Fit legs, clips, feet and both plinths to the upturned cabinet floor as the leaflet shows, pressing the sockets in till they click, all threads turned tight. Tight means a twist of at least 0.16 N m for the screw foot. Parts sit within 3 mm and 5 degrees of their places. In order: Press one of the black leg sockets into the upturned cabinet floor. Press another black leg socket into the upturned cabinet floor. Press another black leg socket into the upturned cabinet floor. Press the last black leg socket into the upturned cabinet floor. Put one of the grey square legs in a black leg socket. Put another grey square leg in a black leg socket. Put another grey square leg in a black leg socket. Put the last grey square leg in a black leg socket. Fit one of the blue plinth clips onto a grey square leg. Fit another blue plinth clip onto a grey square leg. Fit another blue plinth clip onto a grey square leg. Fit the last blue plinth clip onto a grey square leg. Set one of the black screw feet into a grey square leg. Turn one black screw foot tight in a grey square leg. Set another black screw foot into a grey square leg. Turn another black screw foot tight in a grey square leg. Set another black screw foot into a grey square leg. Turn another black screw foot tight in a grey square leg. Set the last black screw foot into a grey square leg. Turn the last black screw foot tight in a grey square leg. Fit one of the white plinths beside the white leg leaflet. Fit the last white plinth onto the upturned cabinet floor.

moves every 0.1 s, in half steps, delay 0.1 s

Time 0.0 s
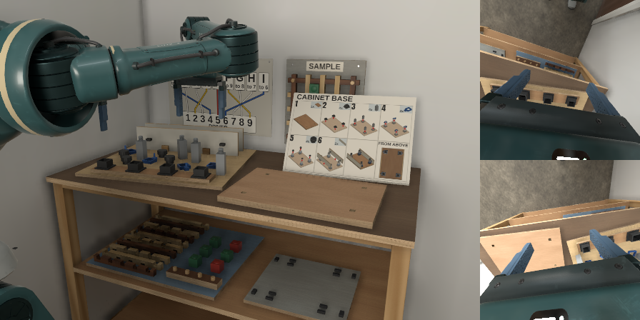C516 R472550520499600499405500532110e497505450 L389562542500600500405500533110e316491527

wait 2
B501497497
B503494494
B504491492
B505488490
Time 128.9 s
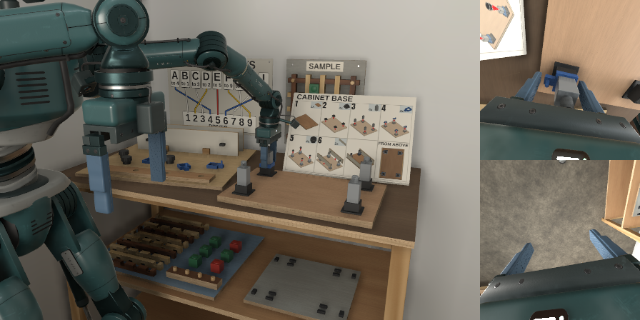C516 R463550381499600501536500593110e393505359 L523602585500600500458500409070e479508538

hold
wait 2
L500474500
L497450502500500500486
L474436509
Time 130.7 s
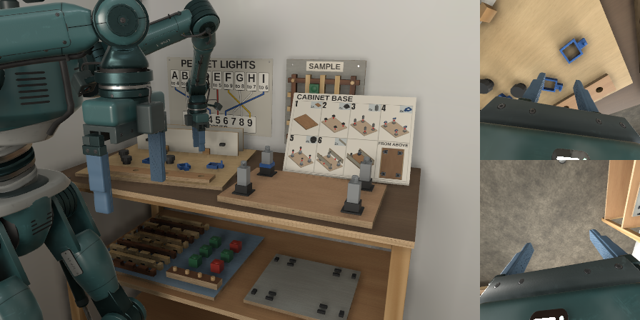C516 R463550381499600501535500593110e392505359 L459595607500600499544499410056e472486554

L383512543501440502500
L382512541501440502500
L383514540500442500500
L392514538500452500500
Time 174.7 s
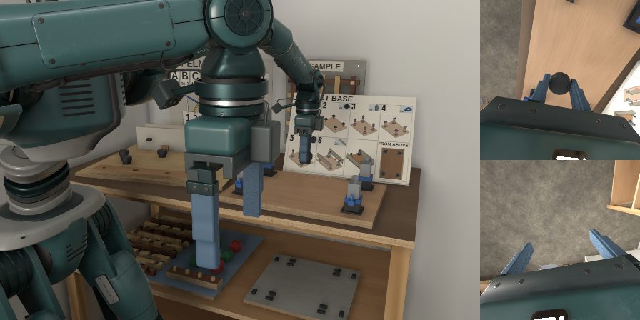C516 R497550350499600500536500593110e426505328 L547581529500600500531500595038e505492478

L601482422500480500500
L597486422499484498500
L587494432499490498500
L564502451499494498500
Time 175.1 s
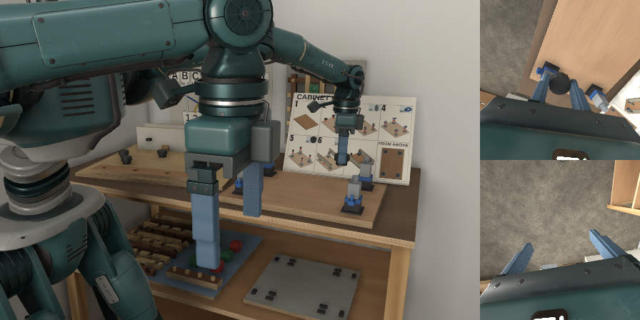C516 R497550350499600501536500593110e426505328 L569578512499600500518500598038e507501477

L540510471
L521508488
hold
hold
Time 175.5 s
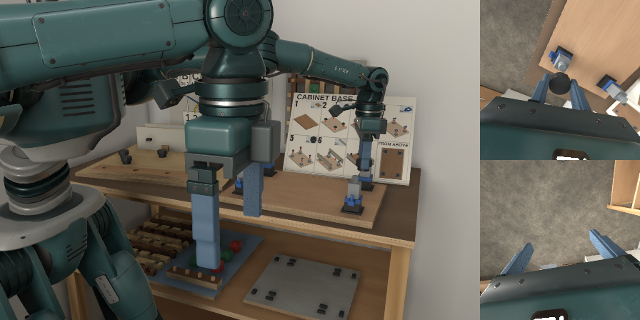C516 R497550350499600501536500593110e426505328 L578579504499600500516500599038e509507481

hold
hold
L488504504
L479508505502500499500e491484481
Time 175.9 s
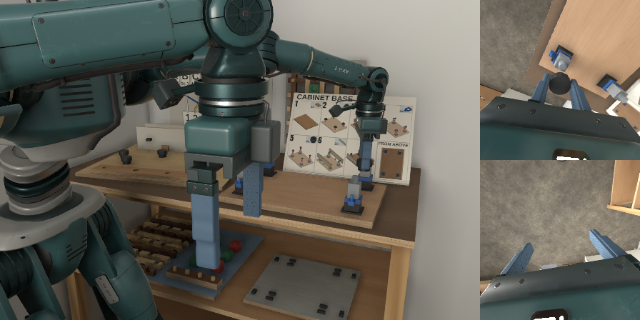C516 R497550350499600501536500593110e426505328 L578579504500600499515501599038e509507481

L476512505
L482516503
L490518503
L497516500
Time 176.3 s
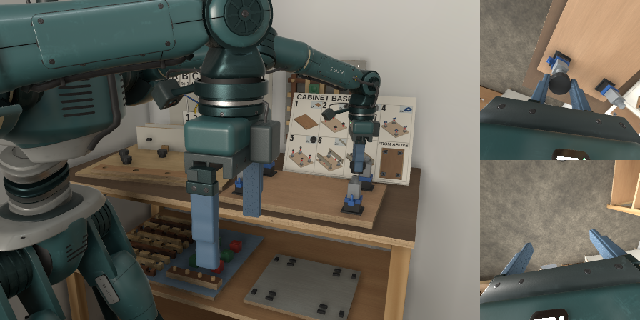C516 R497550350499600501536500593110e426505328 L574581506500600500515500599038e508505478

L500516500
L500516500
L500516500
L500514500
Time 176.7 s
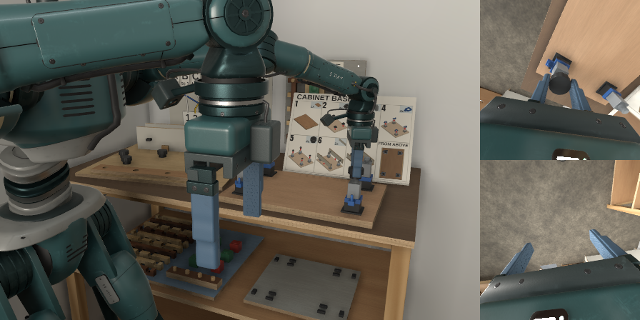C516 R497550350499600501536500593110e426505328 L574585506500600500515500599038e508507477

L500510500
hold
hold
L501508502500544500500
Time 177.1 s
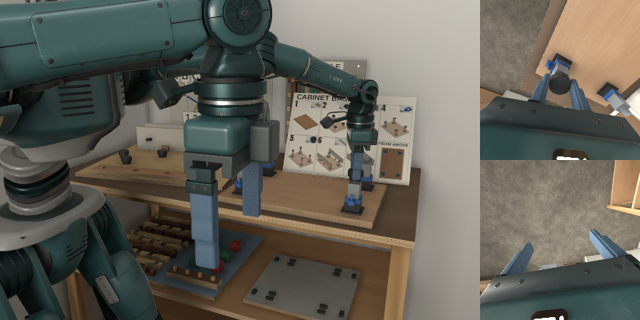C516 R497550350499600501536500593110e426505328 L574586506500600500515500599038e508507478

L501508502500590500500
L500508500500610500500
L500508500500610500500
L500508500500610500500e503486510
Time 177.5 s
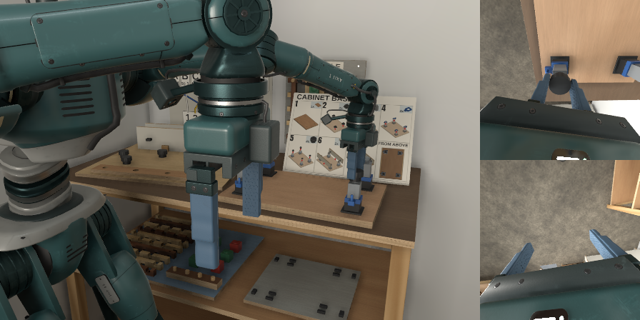C516 R497550350499600501536500593110e426505328 L574586506500600500570500572038e508506478

L500508500500612500500e505490511
L500508500500612500500e503504500
L500508500500612500500e504504502
L499508498500612500500e502498503
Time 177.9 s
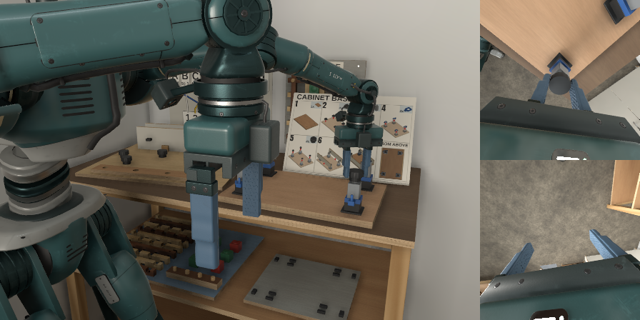C516 R497551350499600501536500593110e426505328 L574586506501600500600499499038e509505480

L499508498500612500500e500504497
L499508498500612503500
L499508498500610503500e501506502
L499508498498612501500e501502502
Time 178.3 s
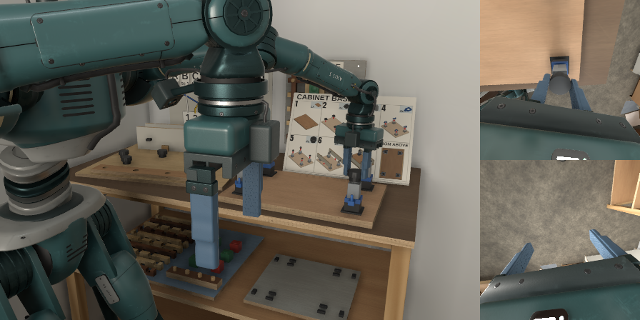C516 R497550350499600501536500593110e426505328 L574586506500600501568500427038e509505480

L499508498498612501500e501502502
L499508498500612503500e500506500
L497508500500612503500e501504502
L497508500498612501500e501502502
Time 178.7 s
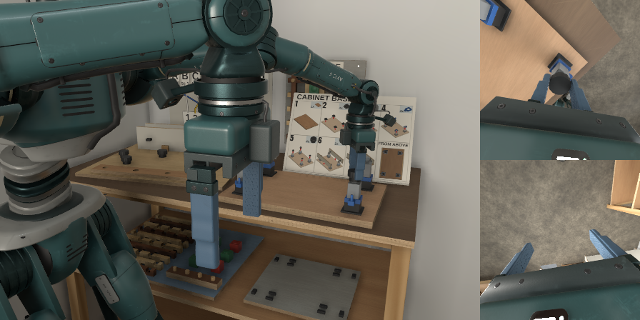C516 R497550350499600501536500593110e426505328 L574586506500600500494500400038e509505480

L498508501498610501500e501504502
L498508501501610502500e500502500
L498508501501612502500e501502502
L498508501501612502500e502506499
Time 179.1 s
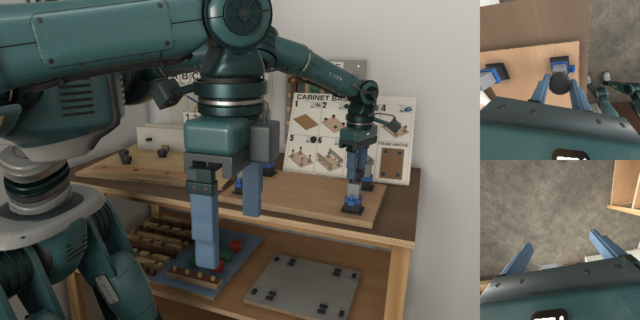C516 R497550350499600501536500593110e426505328 L574586505501600500424501435038e509504480

L498508501500612503500e500506500
L498508501501612502500e500502500
L500508503500612500500e499504498
L500508503500612500500e501502502
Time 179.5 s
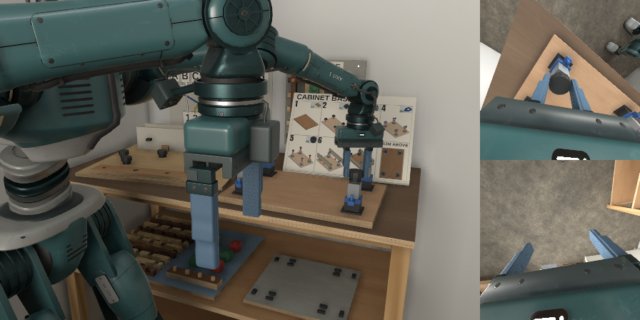C516 R497551350499600501536500593110e426505328 L574586505501600500401501511038e509504480

L500508503501596502510e502498506
L501508502501520502500e501506502
L501502502500438500500
L499498498500396500500
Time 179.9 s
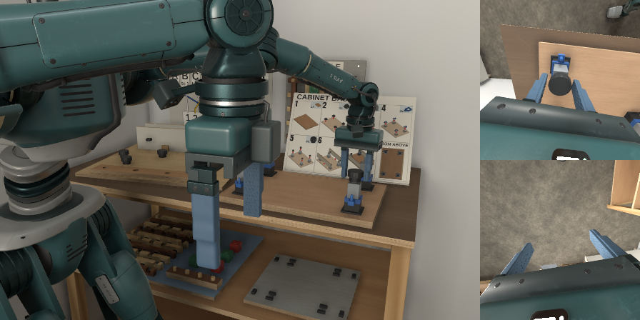C516 R497551350499600501536500593110e426505328 L574587506500600500412500547048e509505480

L499500498502388499500
L502500499502388499500
L500500500500388500500
L500500500500386500500
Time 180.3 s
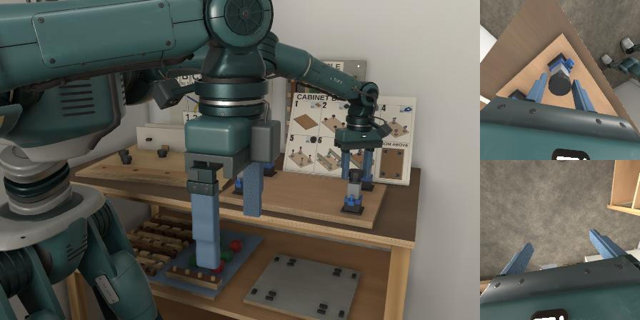C516 R497550350499600501536500593110e426505328 L574587506500600500406500467048e508507478

L500500500500386500500
L500500500500388500500
L500500500502388499500
L500500500502386499500
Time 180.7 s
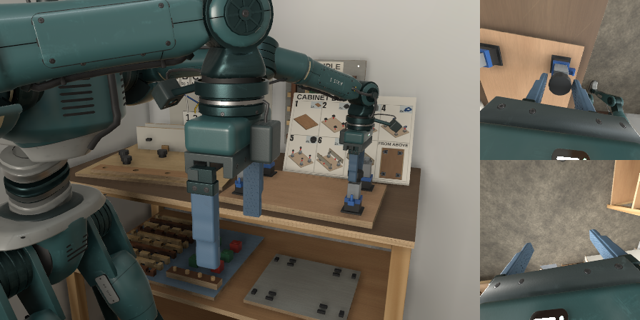C516 R497550350499600501536500593110e426505328 L574587506500600500461500408048e508510477

L500500500500388500500
L500500500500388500500
L500502500500386500500
L500502500502386499500
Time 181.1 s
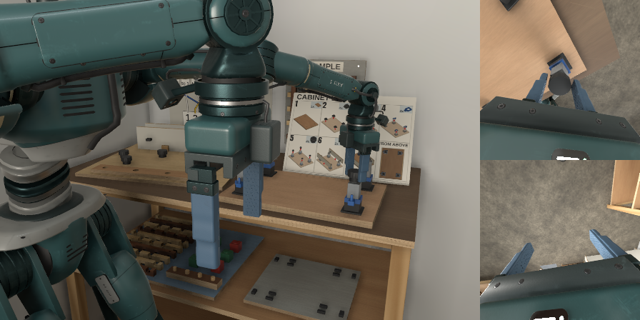C516 R497550350499600501536500593110e426505328 L574587505500600500542500409048e508512476

L500500500502388499500
L500498500500388500500e501500502
L500500500500386500500
L500500500500388500500
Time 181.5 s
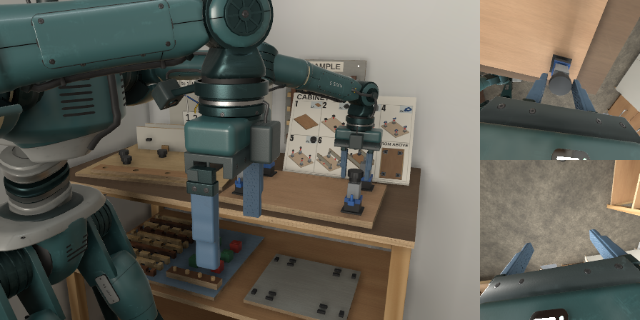C516 R497551350499600501536500593110e426505328 L574587506500600500595500470048e508513475

L500500500500388500500
L500500500500386500500
L500500500502386499500
L500502500502388499500
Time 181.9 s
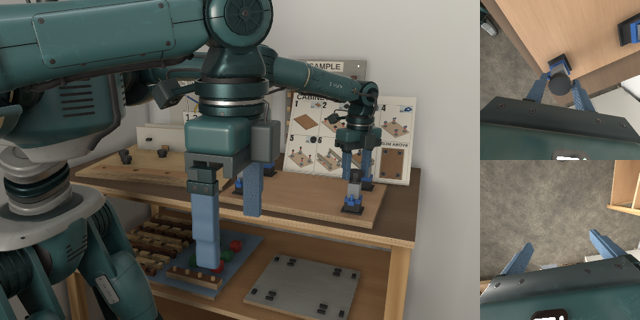C516 R497550350499600501536500593110e426505328 L574587506500600500586500550048e508515475

L500500500500388500500
L500500500500388500500
L500500500500394500500
L500500500500434500500
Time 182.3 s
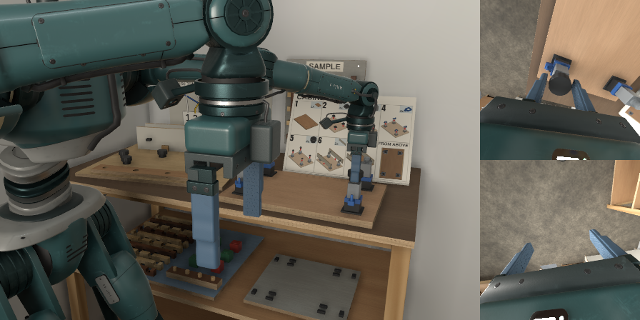C516 R497550350499600501536500593110e426505328 L574587506500600500522500598048e507516474

L500500500500474500500
hold
hold
L500500500500548500482
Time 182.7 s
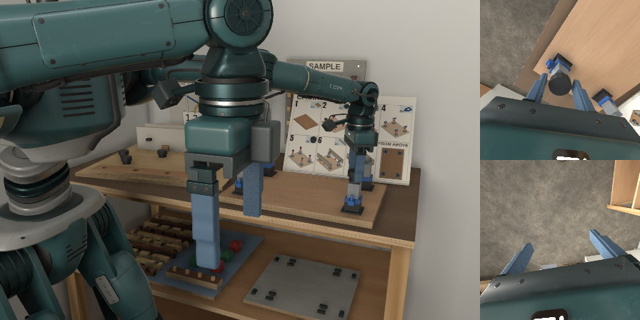C516 R497550350499600501536500593110e426505328 L574587506500600500501500600048e507517474

L500500500500594500500e501488502
L500500500500612500500
L500500500500612500500
L500500500500612500500
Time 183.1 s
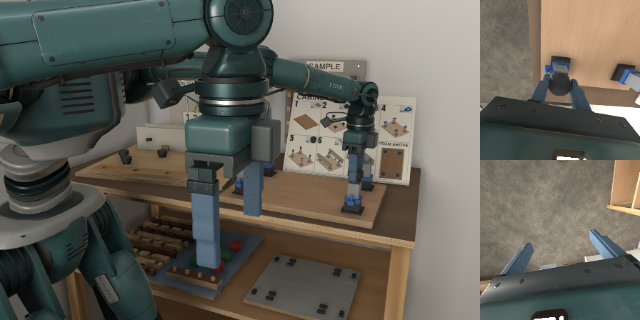C516 R497550350499600501536500593110e426505328 L574587506500600500561500580039e507515475

L500500500498612501500
L500500500498612501500
L500500500500614500500
L500500500500612500500
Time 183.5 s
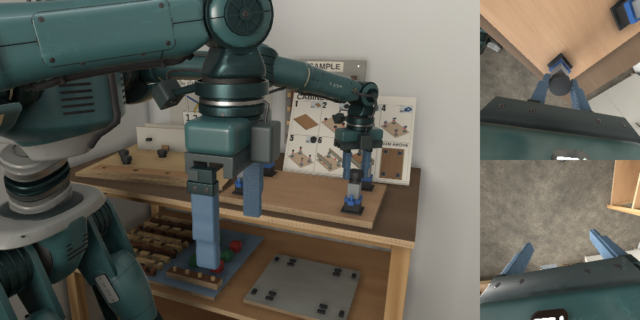C516 R497551350499600501536500593110e426505328 L574587506500600500600500509039e508514475

L500500500500612500500
Re500502500 L500500500500612500500e501488504
L500500500500614500500
L500500500500612500500
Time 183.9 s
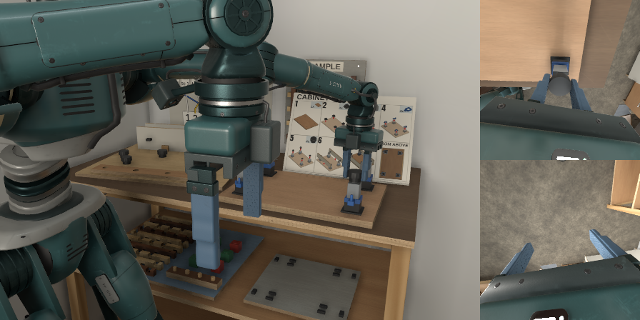C516 R497551350499600501536500593110e426505328 L574587506500600500574500433039e508513475

L500500500500612500500
L500500500500612500500
L500500500501614502500
L500500500501612502500
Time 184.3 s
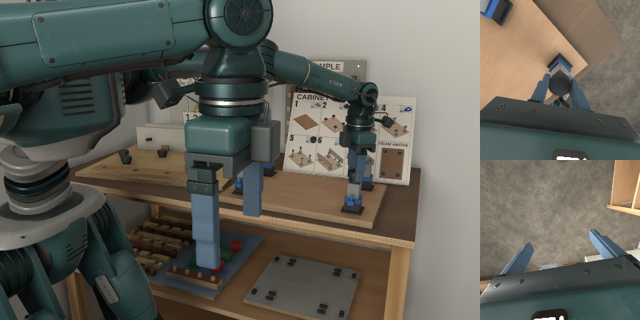C516 R497550350499600501536500593110e426505328 L574588506501600500501500400039e508511476

L498500501500612500500
L498500501500614500500
L500500500500614500500e505486511
L500500500501612502500
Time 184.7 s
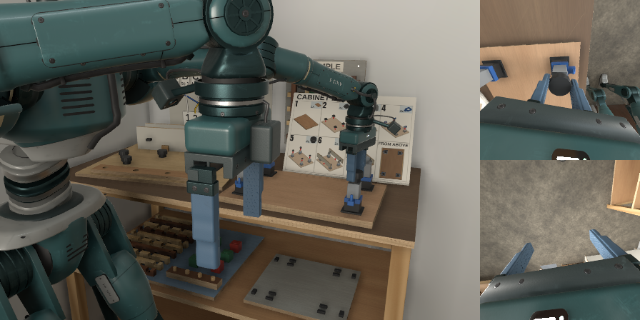C516 R497551350499600501536500593110e426505328 L574588505501600500427501432039e508510477

L500500500501612502500
L501500502500614500500
L500500503500614500500
L500500500500612500500
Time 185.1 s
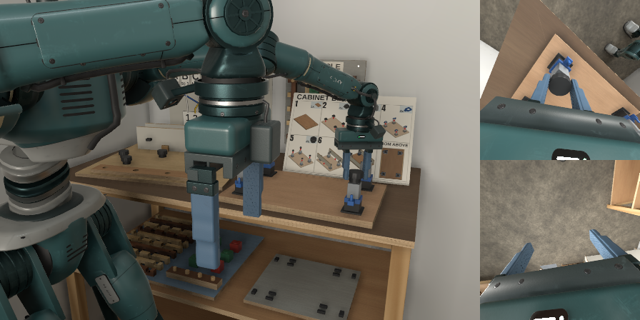C516 R497550350499600501536500593110e426505328 L574588506500600500400500508039e509507479

L500500500500596500510
L500500500500520500500
L500500500500438500500
L500500500501396502500
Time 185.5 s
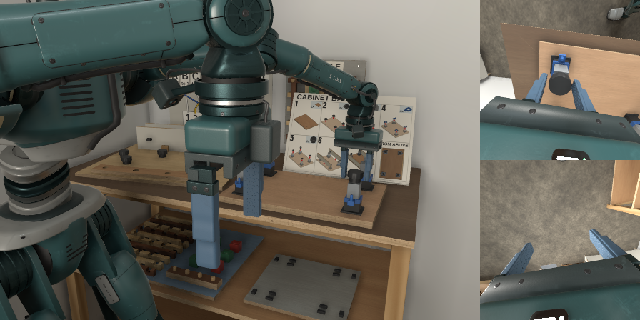C516 R497550350499600501536500593110e426505328 L574588506501600500410501544049e509505480

L500500500500388500500
L500500500500386500500
L500502500500386500500
L502500499500388500500
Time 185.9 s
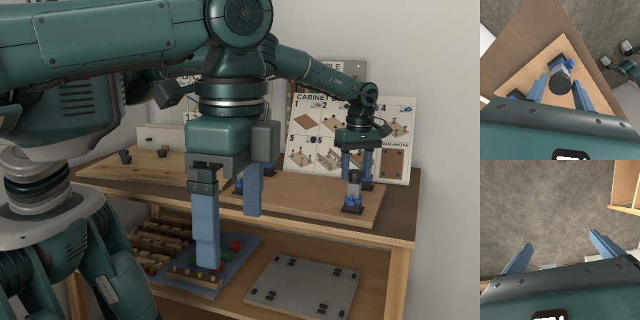C516 R497550350499600501536500593110e426505328 L574588506500600500407500464049e508508478

L500500500502386499500
L500500500502386499500
L499502498500388500500
L500500500500388500500
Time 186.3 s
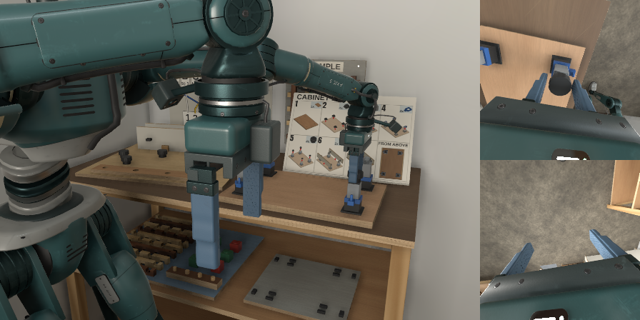C516 R497550350499600501536500593110e426505328 L574588506500600500464500407049e508511477

L500500500500388500500
L500500500500388500500e500504500
L500500500500386500500
L501500502502386499500
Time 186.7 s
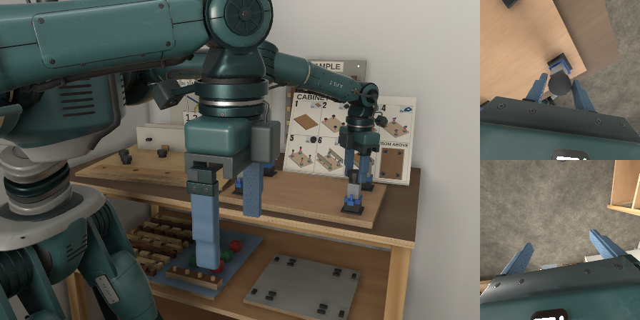C516 R497551350499600501536500593110e426505328 L574588506500600500544500410049e508512476

L500500500502386499500
L499500498500388500500
L500500500500388500500
L500500500500388500500
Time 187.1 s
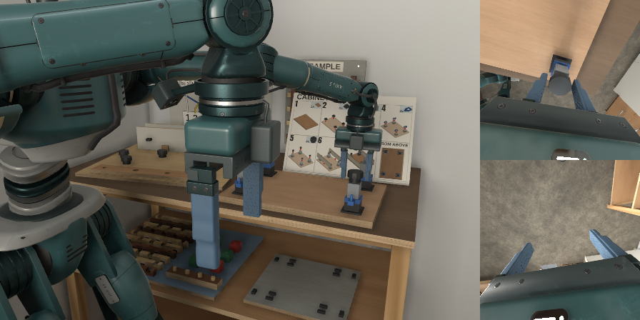C516 R497550350499600501536500593110e426505328 L574588506500600500596500472049e508514475

L500500500500386500500
L500500500500386500500
L500500500500388500500
L500500500500388500500e499498498
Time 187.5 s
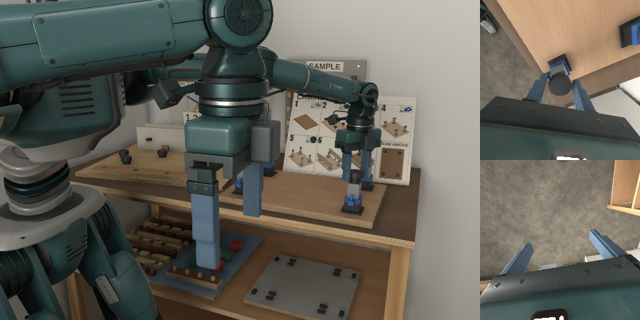C516 R497550350499600501536500593110e426505328 L574588506500600500585500553049e508515475

L500500500500386500500
L500500500500386500500
L500500500500394500500
L500500500500434500500
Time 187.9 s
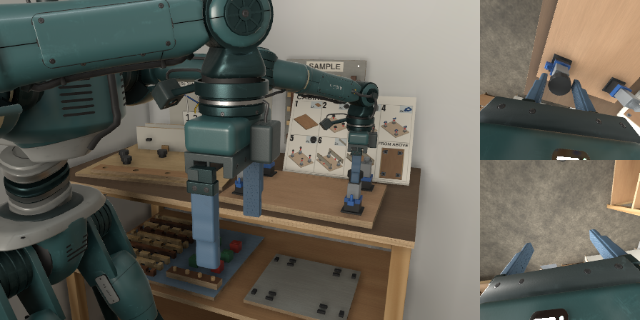C516 R497550350499600501536500593110e426505328 L574588506500600500519500598049e507516475

L500500500500476500500
L500500500500496500500
hold
hold
L500500500500548500481
